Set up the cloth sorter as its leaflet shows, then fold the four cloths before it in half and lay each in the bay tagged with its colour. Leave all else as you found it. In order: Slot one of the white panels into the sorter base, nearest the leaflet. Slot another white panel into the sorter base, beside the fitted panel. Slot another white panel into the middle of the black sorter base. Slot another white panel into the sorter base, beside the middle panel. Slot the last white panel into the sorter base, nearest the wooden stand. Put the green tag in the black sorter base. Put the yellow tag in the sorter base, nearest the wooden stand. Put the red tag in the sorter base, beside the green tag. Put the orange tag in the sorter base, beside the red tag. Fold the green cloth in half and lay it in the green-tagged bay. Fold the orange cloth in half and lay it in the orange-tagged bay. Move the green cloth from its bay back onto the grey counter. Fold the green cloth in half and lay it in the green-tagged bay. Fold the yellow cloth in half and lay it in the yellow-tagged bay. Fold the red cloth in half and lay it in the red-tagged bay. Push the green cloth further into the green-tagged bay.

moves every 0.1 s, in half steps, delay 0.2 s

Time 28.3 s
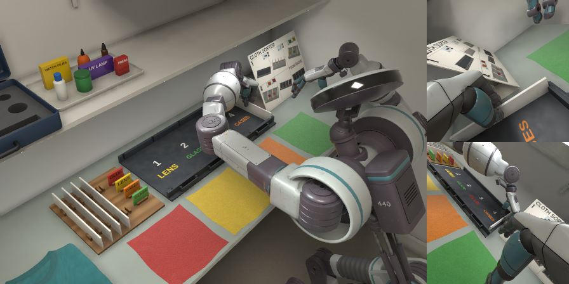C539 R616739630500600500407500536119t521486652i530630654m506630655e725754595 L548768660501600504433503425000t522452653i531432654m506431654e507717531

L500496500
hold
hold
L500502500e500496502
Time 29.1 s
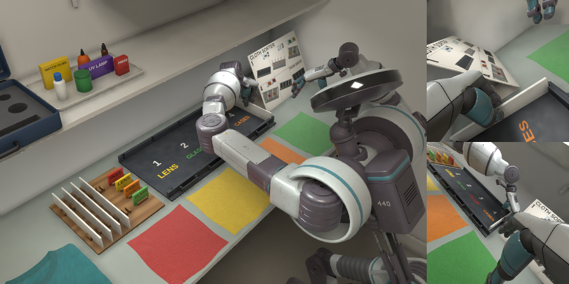C539 R616739630500600500407500536119t521486652i530630654m506630655e725754595 L548768660501600504433503425000t522452653i531432655m506431654e506716531

Lt502488496i499509497m500505498
L500502500t500501500i500501500m500501500
Li500499500m500499500
hold
Lt500500499i500499500m500499500
Li500499500m500498500
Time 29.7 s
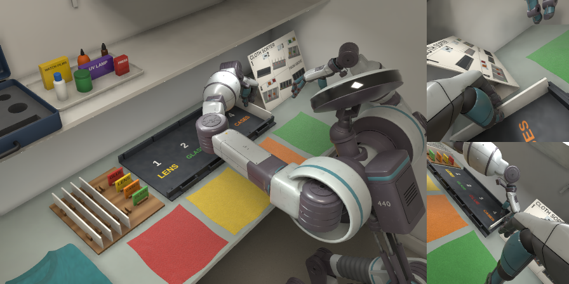C539 R616739630500600500407500536119t521486652i530630654m506630655e725754595 L548768660501600504433503425003t522454653i531431655m506431655e506716531

Lt500504500i500495500m500495500
Lt500505500i500494499m500495499
Lt500505501m500497500
Lt500502500i499498500
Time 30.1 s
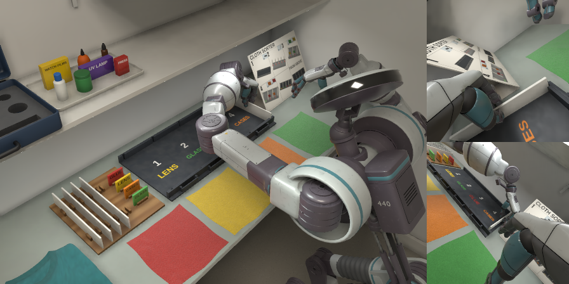C539 R616739630500600500407500536119t521486652i530630654m506630655e725754595 L548768660501600504433503425006t522455652i531429655m506428654e506716531

L500496500
L500490500
L500482500
L500480500
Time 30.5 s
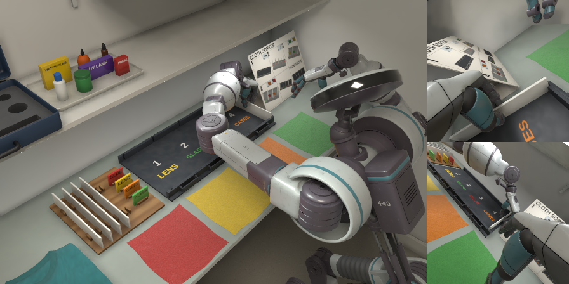C539 R616739630500600500407500536119t521486652i530630654m506630655e725754595 L548768660501600504433503425015t522459653i530424654m506425654e506716531

L496476494
L484468482498500500500
L466466464
L448474442498500500500e438484450
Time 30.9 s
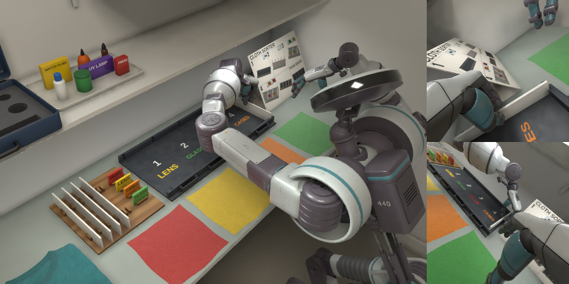C539 R616739630500600500407500536119t521486652i530630654m506630655e725754595 L548764660501600504433503425014t522459653i530424655m506425654e506714531

L432486426496500500500e426486434
L429488420496500500500
L429492420496500500500
L429496420496500500500e436498426
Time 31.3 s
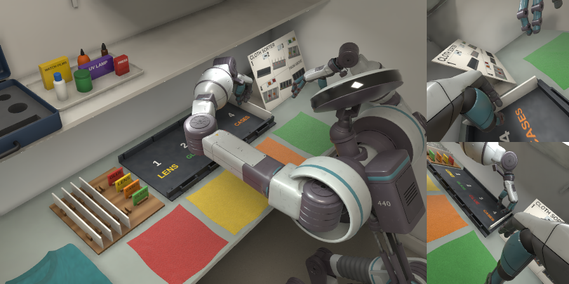C539 R616739630500600500407500536119t521486652i530630654m506630655e725754595 L538758649500600503434502425014t522459653i530424655m506425654e494711521

L429498420
L429498420
L429500420e450506422
L427500422e454502422
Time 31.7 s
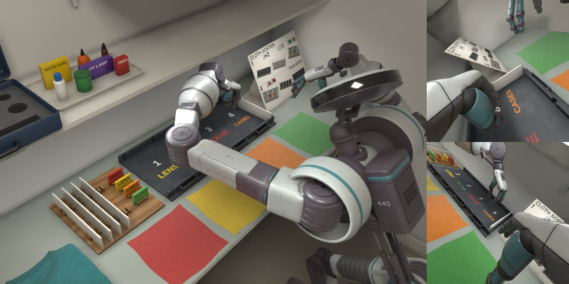C539 R616739630500600500407500536119t521486652i530630654m506630655e725754595 L524757632499600501434501425014t522459653i530424655m506425654e480711504

L427500422e458504422
L429502420e462508422
L429502422e466504422
L427502422e470506422
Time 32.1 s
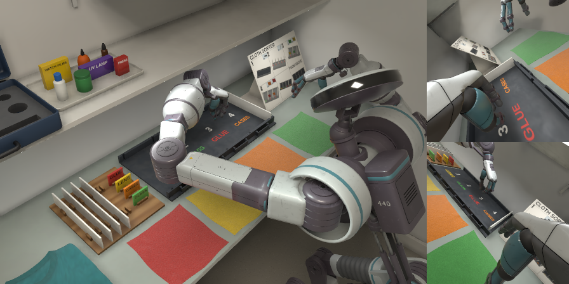C539 R616739630500600500407500536119t521486652i530630654m506630655e725754595 L509757614499600501434501425014t522459653i530424655m506425654e471712487

L427502420e473502418
L429500420
L429500422
L429500422e484502426
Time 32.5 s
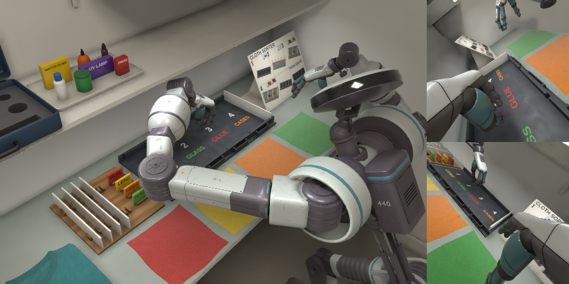C539 R616739630500600500407500536119t521486652i530630654m506630655e725754595 L494757597500600501434501425014t522459653i530424655m506425654e464713469

L427500422e486498426
L427500422e490502426
L429502422e492502430
L429500422e494498432
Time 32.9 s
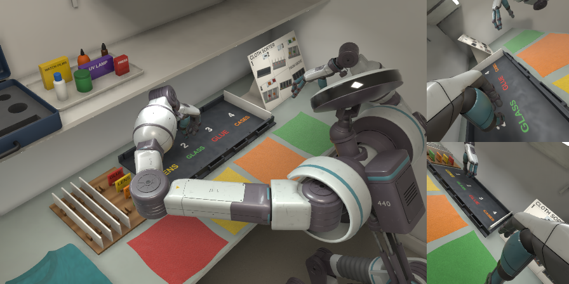C539 R616739630500600500407500536119t521486652i530630654m506630655e725754595 L479756580500600501434501425014t522459653i530424655m506425654e461714452

L429500422e496498434
L429500422e498496438
L429500422e500496440
L429500422e502498442
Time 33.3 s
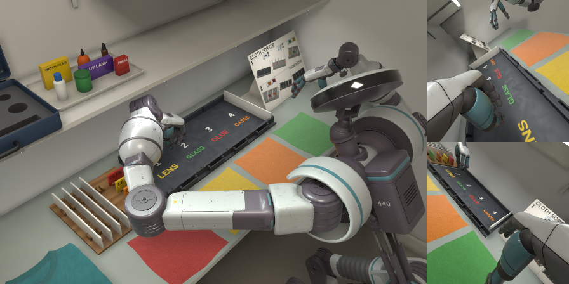C539 R616739630500600500407500536119t521486652i530630654m506630655e725754595 L464757563500600501434501425014t522459653i530424655m506425654e460714436

L429500422e504500444
L427502422e504496450
L428502424e506494450
L428500424
